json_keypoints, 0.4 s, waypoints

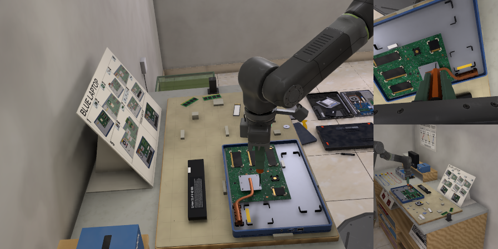R 435 448 131, 0 0 -100, -24 97 0, 17. Base. Camera 226 1138 724, 42 -72 -55, -89 -44 -10
{"arm": {"points": [435.7, 448.4, 250.6, 439.7, 430.4, 130.6, 431.1, 466.1, 130.6]}, "base": [0.0, 0.0, 0.000]}

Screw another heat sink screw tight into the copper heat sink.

{"arm": {"points": [436.0, 448.9, 250.7, 444.9, 444.2, 130.7, 426.5, 452.4, 130.7]}, "base": [-0.1, 0.1, 0.000]}
